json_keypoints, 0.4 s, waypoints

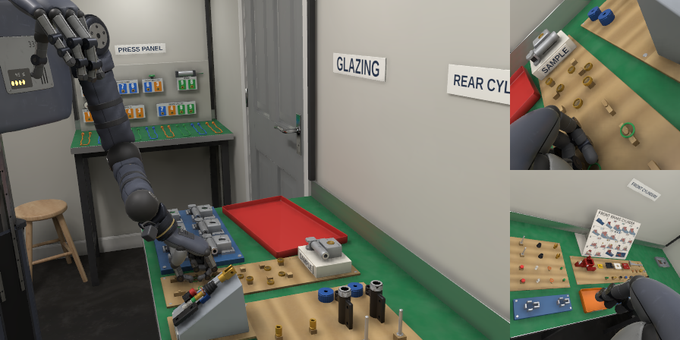R 461 -218 511, 0 0 -100, 100 0 0, 96, tips 15 -12 123, 21 106 124, 4 106 125, -13 107 122, -28 104 102. L 437 113 -3, 1 1 -100, -82 -57 -2, 2, tips 18 -33 106, 19 -57 107, 6 -44 71, -10 -40 63, -21 -40 57. Base. Camera 1046 -774 566, -43 86 -27, 90 44 -3
{"right": {"points": [460.7, -217.8, 630.6, 402.5, -217.7, 510.6, 518.5, -217.8, 510.5], "thumb": [14.9, -12.0, 123.1], "index": [21.1, 105.6, 124.2], "middle": [3.9, 106.3, 125.3], "ring": [-12.5, 106.7, 121.6], "little": [-28.1, 104.4, 102.2]}, "left": {"points": [435.6, 111.8, 116.8, 428.0, 107.2, -3.3, 446.1, 119.7, -3.0], "thumb": [18.3, -33.1, 106.0], "index": [18.6, -56.5, 107.4], "middle": [6.0, -43.8, 70.9], "ring": [-10.3, -40.4, 63.0], "little": [-21.5, -39.9, 56.6]}, "base": [0.0, 0.0, 0.000]}

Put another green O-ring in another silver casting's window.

{"right": {"points": [460.6, -217.3, 630.7, 402.5, -217.2, 510.8, 518.5, -217.4, 510.7]}, "left": {"points": [435.7, 112.7, 123.3, 428.5, 108.4, 3.2, 445.9, 120.3, 3.6], "thumb": [17.3, -32.9, 105.6], "index": [18.5, -56.2, 106.8], "middle": [6.0, -43.8, 71.8], "ring": [-10.5, -40.5, 62.8], "little": [-21.1, -39.5, 56.9]}}
